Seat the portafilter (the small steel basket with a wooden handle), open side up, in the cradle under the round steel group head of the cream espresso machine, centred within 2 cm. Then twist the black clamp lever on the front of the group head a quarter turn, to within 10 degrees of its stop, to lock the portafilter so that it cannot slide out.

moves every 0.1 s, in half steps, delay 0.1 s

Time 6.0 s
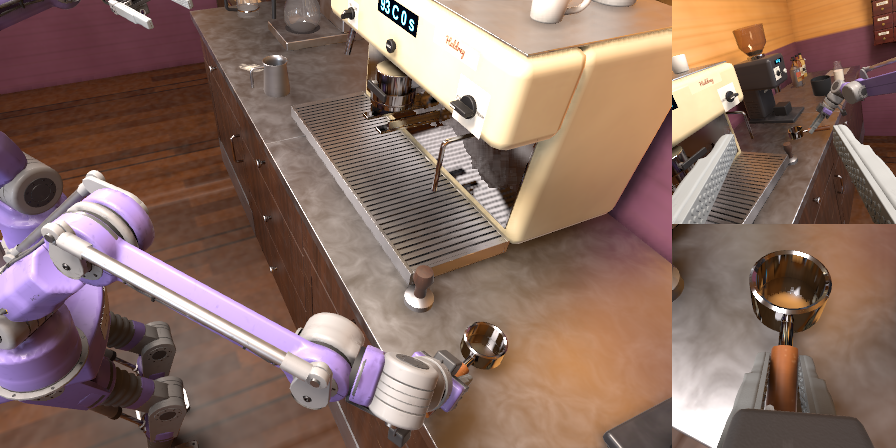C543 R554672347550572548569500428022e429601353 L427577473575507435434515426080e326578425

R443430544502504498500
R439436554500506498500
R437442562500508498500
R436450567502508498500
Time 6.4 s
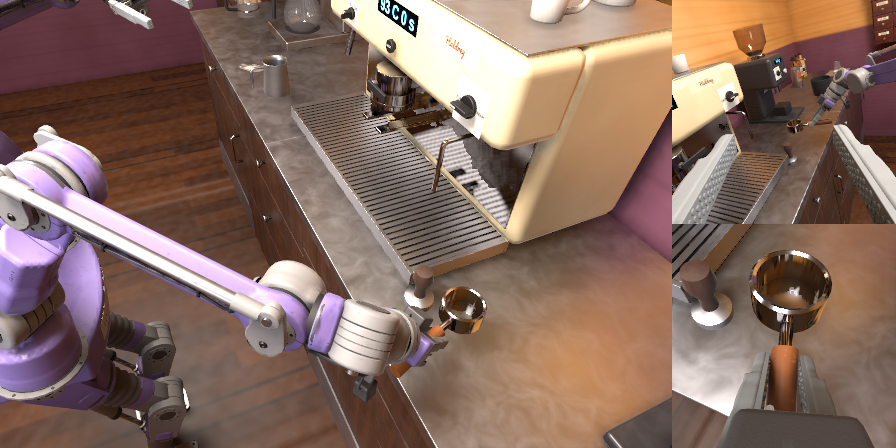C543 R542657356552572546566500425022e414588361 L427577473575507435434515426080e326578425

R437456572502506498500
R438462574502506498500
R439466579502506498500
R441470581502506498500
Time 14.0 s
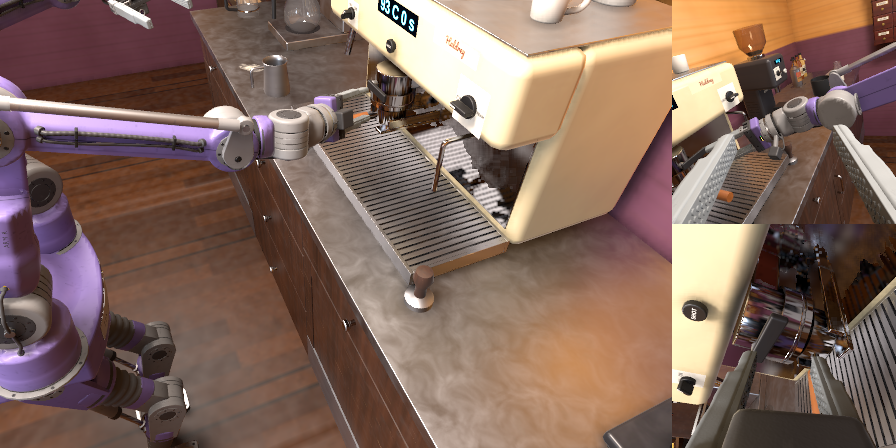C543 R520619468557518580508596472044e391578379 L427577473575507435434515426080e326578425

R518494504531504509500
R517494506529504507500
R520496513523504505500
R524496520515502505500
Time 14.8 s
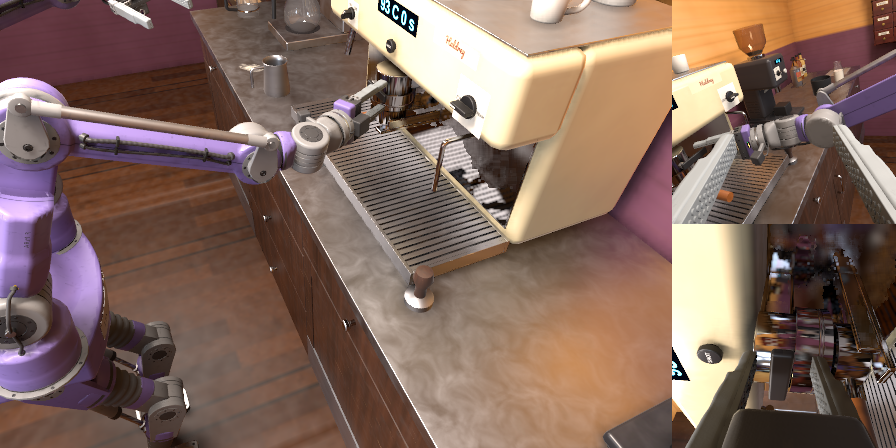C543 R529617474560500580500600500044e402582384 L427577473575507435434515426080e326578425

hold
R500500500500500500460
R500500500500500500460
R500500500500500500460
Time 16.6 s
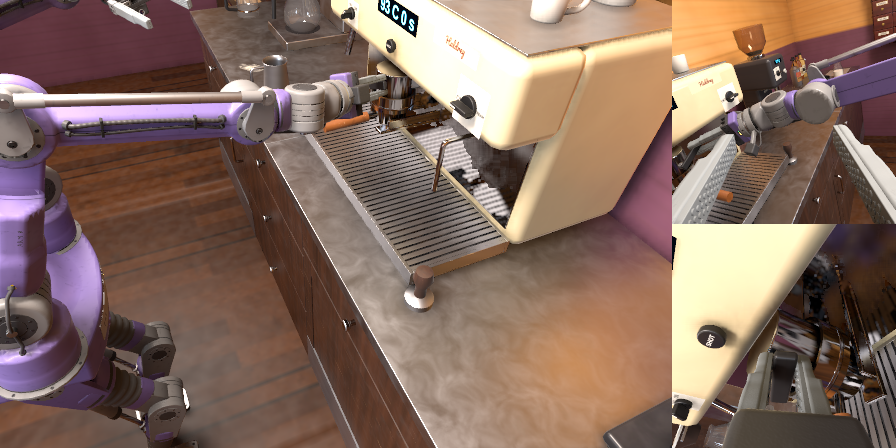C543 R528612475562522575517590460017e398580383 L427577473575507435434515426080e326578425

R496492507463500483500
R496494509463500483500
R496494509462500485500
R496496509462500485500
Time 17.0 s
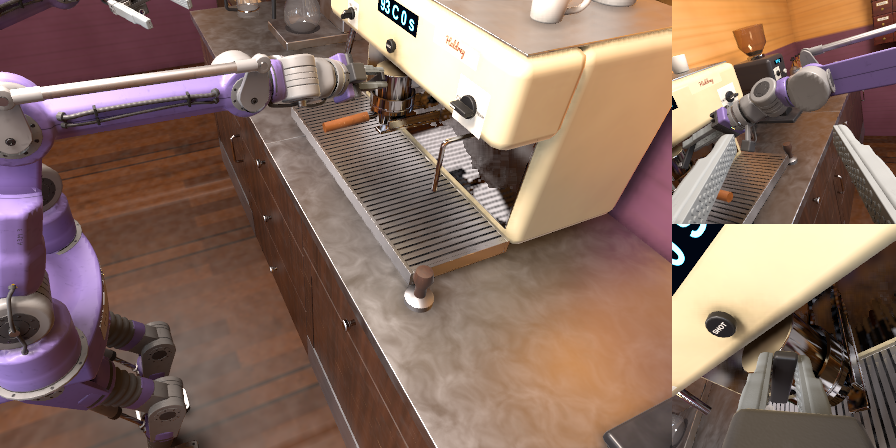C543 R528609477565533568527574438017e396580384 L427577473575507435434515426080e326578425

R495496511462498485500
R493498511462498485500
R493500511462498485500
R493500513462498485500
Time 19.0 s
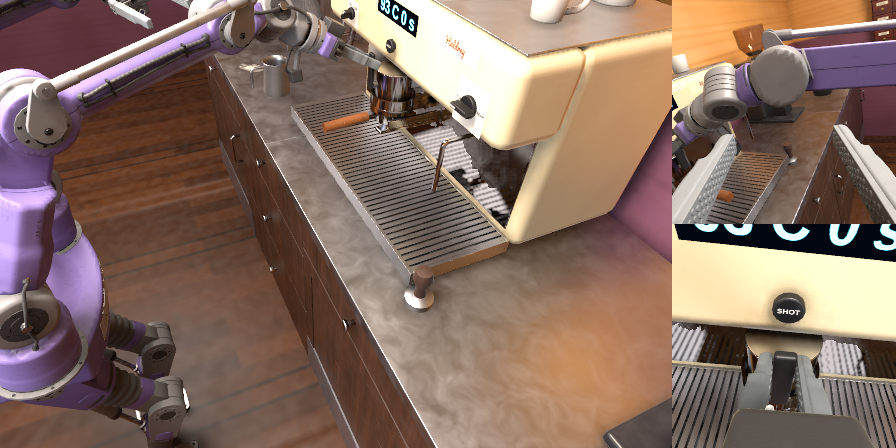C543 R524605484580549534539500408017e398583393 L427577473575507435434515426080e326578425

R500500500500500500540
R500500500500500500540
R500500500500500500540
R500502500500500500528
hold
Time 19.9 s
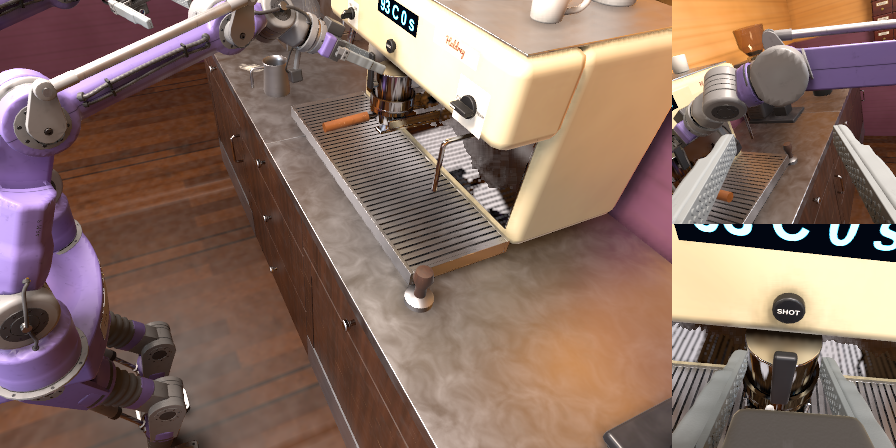C543 R524605484580549534539500408059e398583393 L427577473575507435434515426080e326578425

R450502478
R435496471
R429494468
R433494470500500502500
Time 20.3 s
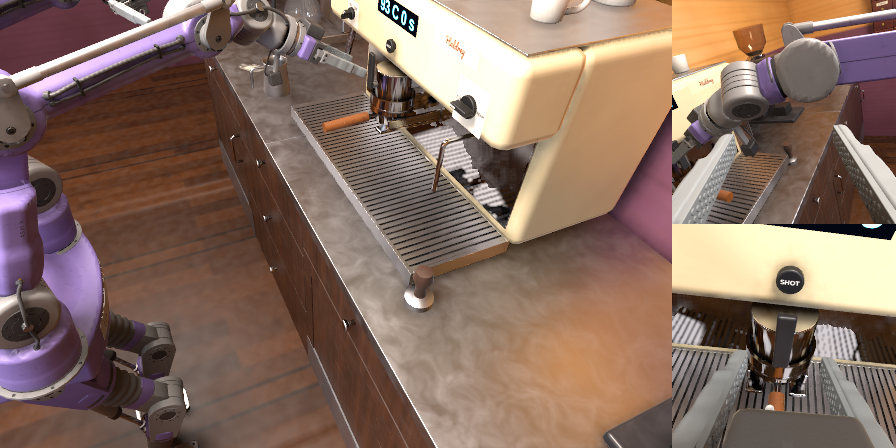C543 R513605479580549533539498408059e391579386 L427577473575507435434515426080e326578425

R440496474
R449496480
R465496484
R483498492
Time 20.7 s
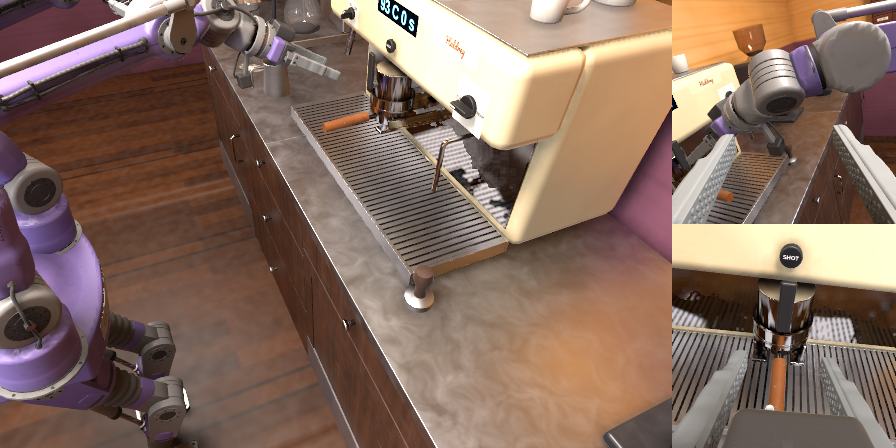C543 R500604474580550533539498408059e381575377 L427577473575507435434515426080e326578425

hold
hold
hold
hold
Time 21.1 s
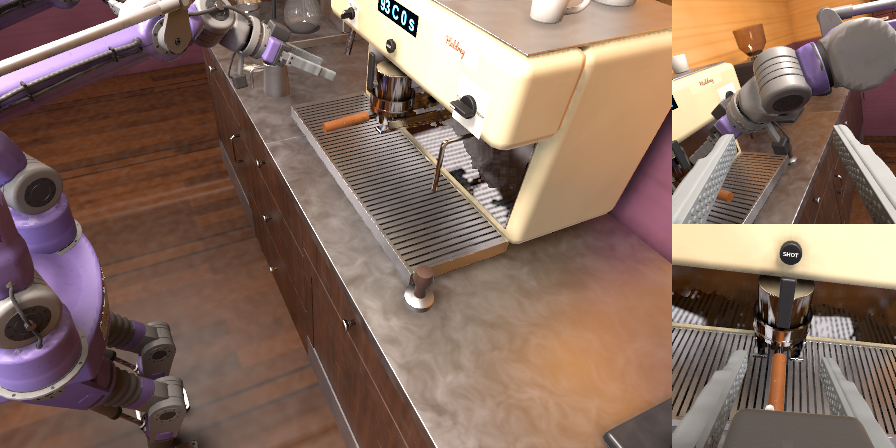C543 R499604473580550533539498408059e380575375 L427577473575507435434515426080e326578425

hold
hold
hold
hold
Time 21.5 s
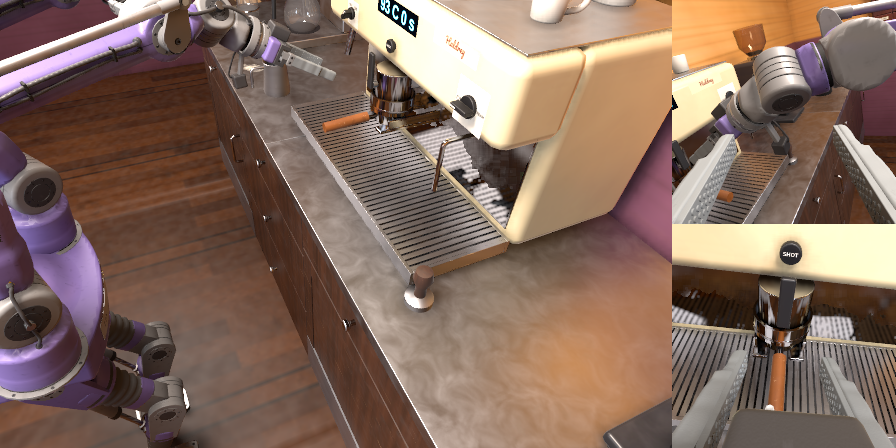C543 R499604473580550533539498408059e380575375 L427577473575507435434515426080e326578425

hold
hold
hold
hold
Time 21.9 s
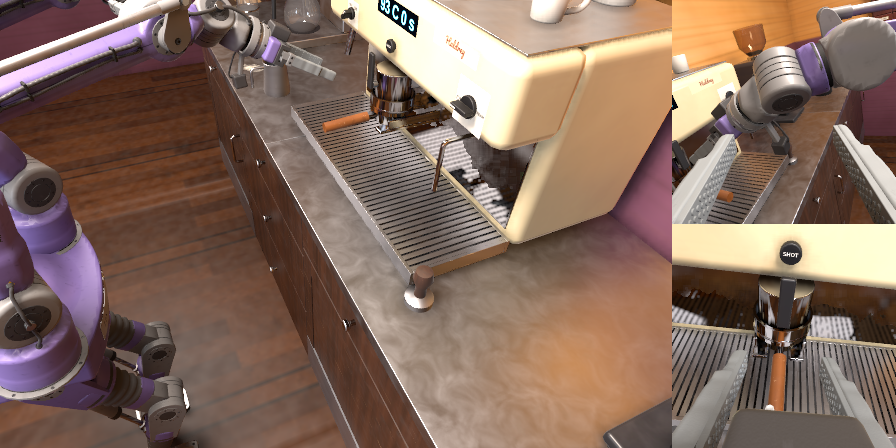C543 R499604473580550533539498408059e380575375 L427577473575507435434515426080e326578425

done
